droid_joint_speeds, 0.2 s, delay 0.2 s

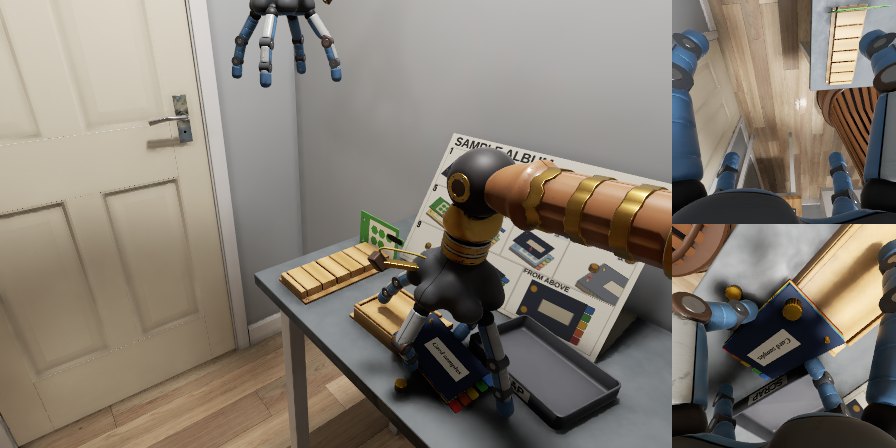R joints 24 59 -104 101 57 -76 84, 537 76 41, 1 12 -99, 100 -3 0, 85, tips 0 -52 178, 125 0 173, 0 52 178, -124 0 173. L joints 82 88 -82 101 89 -98 150, 589 582 392, -1 0 -100, 64 -77 0, 195, tips 0 110 179, 110 0 179, 0 -110 179, -110 0 179. Torso joints 452. Base. Camera 122 -224 496, 53 72 -45, 80 -60 0

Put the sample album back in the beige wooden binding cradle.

[-0.36, 0.14, 0.07, -0.15, 0.12, -0.29, 0.18, 0.64, 0.000, 0.000, 0.000, -0.013, 0.000, 0.006, 0.000, 0.000, 0.000, 0.000, 0.000, 0.000, 0.00, 0.00, 0.00, 0.00, 0.00, 0.00, 0.00, 0.00, 0.000, 0.000, 0.000, 0.000, 0.000, 0.000, 0.000, 0.000, 0.000, 0.000, 0.000, 0.000, -0.001, 0.000, 0.000, 0.00]
